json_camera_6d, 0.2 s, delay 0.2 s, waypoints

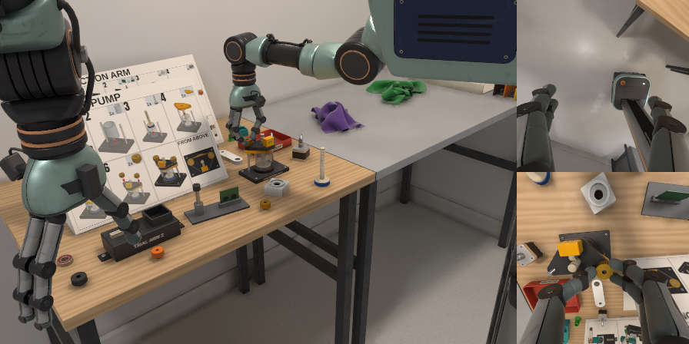R -28 -93 1245, 5 90 44, -80 30 -51, 17, tips 0 -17 145, 12 17 146, -12 17 146. L -190 108 523, 5 89 45, 45 -42 79, 126, tips 0 75 145, 12 -74 147, -12 -74 147. Base. Camera 586, -5 -89 -45
{"right": {"position": [-0.028, -0.093, 1.245], "rotation": [0.592, 0.333, -0.734, -0.805, 0.296, -0.514], "gripper": 0.017, "thumb": [0.000, -0.017, 0.145], "index": [0.012, 0.017, 0.146], "middle": [-0.012, 0.017, 0.146]}, "left": {"position": [-0.190, 0.108, 0.523], "rotation": [-0.892, -0.162, 0.423, 0.450, -0.418, 0.789], "gripper": 0.126, "thumb": [0.000, 0.075, 0.145], "index": [0.012, -0.074, 0.147], "middle": [-0.012, -0.074, 0.147]}, "base": [0.000, 0.000, 0.000]}

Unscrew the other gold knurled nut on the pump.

{"right": {"position": [-0.029, -0.093, 1.245], "rotation": [0.998, -0.026, -0.049, -0.032, 0.448, -0.893], "gripper": 0.002, "thumb": [0.000, -0.007, 0.141], "index": [0.012, 0.011, 0.144], "middle": [-0.012, 0.010, 0.144]}, "left": {"position": [-0.190, 0.108, 0.523], "rotation": [-0.892, -0.163, 0.422, 0.450, -0.418, 0.789], "gripper": 0.126, "thumb": [0.000, 0.075, 0.145], "index": [0.012, -0.074, 0.147], "middle": [-0.012, -0.074, 0.147]}, "base": [0.000, 0.000, 0.000]}
